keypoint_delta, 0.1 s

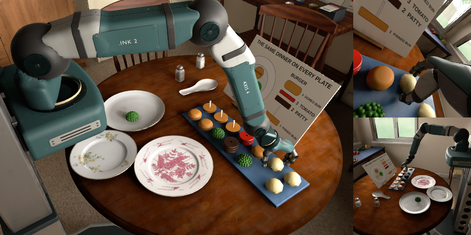R 337 788 676, 0 100 0, 99 0 16, 62, tips 15 8 125, 24 85 125, 7 86 125. Base. Camera 817, 0 65 76, 100 0 0

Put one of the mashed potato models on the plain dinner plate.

R500500500507499501495499499t500505500i500495500m500495500 B500500500
